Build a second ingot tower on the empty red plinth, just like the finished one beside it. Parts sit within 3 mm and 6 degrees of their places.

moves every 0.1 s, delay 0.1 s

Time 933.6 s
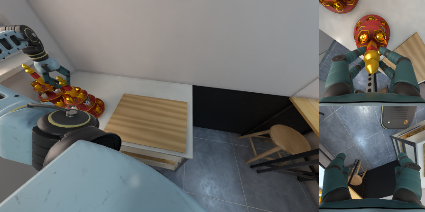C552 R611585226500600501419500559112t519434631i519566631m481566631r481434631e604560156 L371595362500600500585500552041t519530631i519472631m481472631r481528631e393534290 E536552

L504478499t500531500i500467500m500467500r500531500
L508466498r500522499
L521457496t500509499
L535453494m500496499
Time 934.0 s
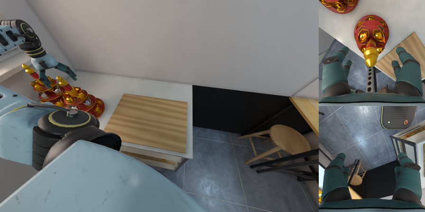C552 R611585226500600501419500559112t519434631i519566631m481566631r481434631e604560156 L372589363500600500585500552109t519563631i519438632m481438632r481561632e393532289 E536552

L549458493e502486487
L558467492500500500500
L565483492
L568496492
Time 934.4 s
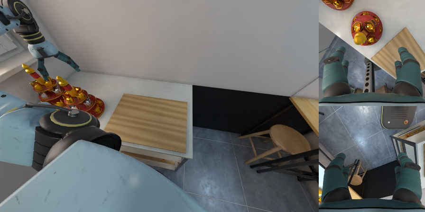C552 R611585226500600500419500559112t519434631i519566631m481566631r481434631e604560156 L385575361499600500585500552112t519566631i519434631m481434631r481566631e394527285 E536552

L568504491
L565506491
L555505492
L543503494
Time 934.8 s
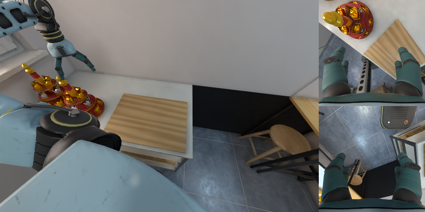C552 R611584226500600500419500559112t519434631i519566631m481566631r481434631e604560156 L407575359499600500585501552112t519566631i519434631m481434631r481566631e394524283 E536552

L527502496
hold
L505500498
hold
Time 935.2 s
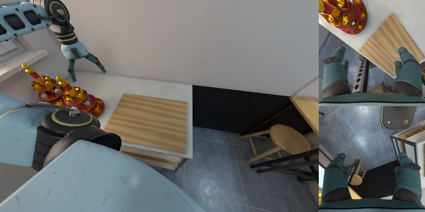C552 R611584226500600501419500559112t519434631i519566631m481566631r481434631e604560156 L418576357499600500585501552112t519566631i519434631m481434631r481566631e395524284 E536552

hold
hold
hold
hold
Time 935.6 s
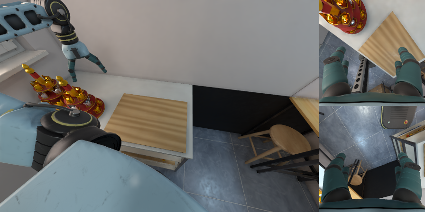C552 R611584226500600501419500559112t519434631i519566631m481566631r481434631e604560156 L418575357500600500585500552112t519566631i519434631m481434631r481566631e395524284 E536552

hold
hold
hold
hold
